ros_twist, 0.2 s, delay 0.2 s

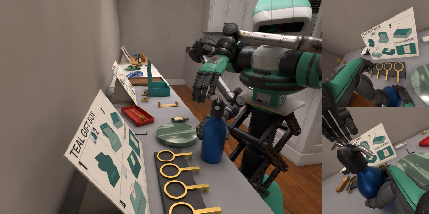R 520 113 906, 59 69 -42, 76 -65 0, 77, tips 15 1 124, 20 92 125, 4 95 125, -12 94 121, -28 91 109. L 564 87 1069, 1 0 -100, -97 -26 -1, 90, tips 15 6 124, 21 -99 126, 4 -100 126, -13 -100 122, -28 -97 106. Base. Camera 996 523 1256, -47 -80 -37, -86 50 1

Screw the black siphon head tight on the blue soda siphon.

right_twist: {linear: {x: 0.000, y: 0.000, z: 0.000}, angular: {x: 0.00, y: 0.00, z: 0.00}}
right_gripper: {position: 0.062}
right_thumb: {thumb_x: 0.000, thumb_y: 0.000, thumb_z: 0.000}
right_index: {index_x: 0.000, index_y: 0.000, index_z: 0.000}
right_middle: {middle_x: 0.000, middle_y: 0.000, middle_z: 0.000}
right_ring: {ring_x: 0.000, ring_y: 0.000, ring_z: 0.000}
right_little: {little_x: 0.000, little_y: 0.000, little_z: 0.000}
left_twist: {linear: {x: 0.002, y: 0.000, z: -0.009}, angular: {x: 0.00, y: 0.00, z: 0.00}}
left_gripper: {position: 0.090}
left_thumb: {thumb_x: 0.000, thumb_y: 0.000, thumb_z: 0.000}
left_index: {index_x: 0.000, index_y: 0.000, index_z: 0.000}
left_middle: {middle_x: 0.000, middle_y: 0.000, middle_z: 0.000}
left_ring: {ring_x: 0.000, ring_y: 0.000, ring_z: 0.000}
left_little: {little_x: 0.000, little_y: 0.000, little_z: 0.000}
cmd_vel: {linear: {x: 0.000, y: 0.000}, angular: {z: 0.00}}
